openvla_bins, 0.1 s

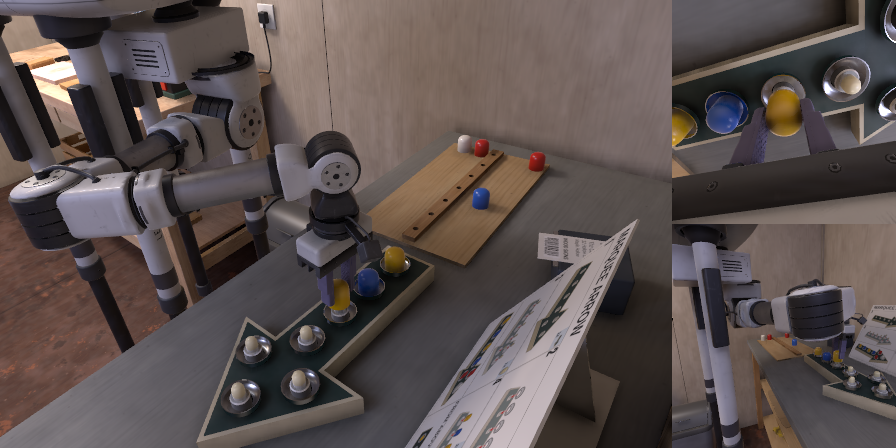R 3 102 745, 4 81 59, -69 45 -57, 34. Base. Camera 597, -7 -82 -56

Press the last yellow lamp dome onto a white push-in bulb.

128 131 130 128 128 128 58 128 128 128
